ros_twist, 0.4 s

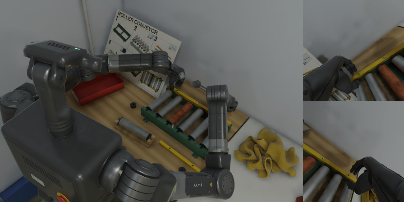R 585 -258 106, -1 0 -100, 99 -17 -1, 26, tips 15 27 124, 23 68 125, 7 67 125, -10 41 66, -21 39 60. L 627 -20 105, -1 0 -100, -99 16 0, 26, tips 15 -26 124, 24 -68 126, 6 -67 126, -10 -40 66, -21 -39 60. Base. Camera -247 -435 1026, 58 36 -73, 54 -84 1

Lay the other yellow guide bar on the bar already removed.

right_twist: {linear: {x: 0.019, y: -0.004, z: -0.077}, angular: {x: 0.00, y: 0.00, z: 0.00}}
right_gripper: {position: 0.023}
right_thumb: {thumb_x: 0.000, thumb_y: 0.005, thumb_z: 0.000}
right_index: {index_x: 0.000, index_y: -0.005, index_z: 0.000}
right_middle: {middle_x: 0.000, middle_y: -0.008, middle_z: 0.000}
right_ring: {ring_x: 0.000, ring_y: 0.000, ring_z: 0.000}
right_little: {little_x: 0.000, little_y: 0.000, little_z: 0.000}
left_twist: {linear: {x: 0.019, y: -0.001, z: -0.076}, angular: {x: 0.00, y: 0.00, z: 0.00}}
left_gripper: {position: 0.023}
left_thumb: {thumb_x: 0.000, thumb_y: -0.005, thumb_z: 0.000}
left_index: {index_x: 0.000, index_y: 0.008, index_z: 0.000}
left_middle: {middle_x: 0.000, middle_y: 0.010, middle_z: -0.002}
left_ring: {ring_x: 0.000, ring_y: 0.000, ring_z: 0.000}
left_little: {little_x: 0.000, little_y: 0.000, little_z: 0.000}
cmd_vel: {linear: {x: 0.000, y: 0.000}, angular: {z: 0.000}}
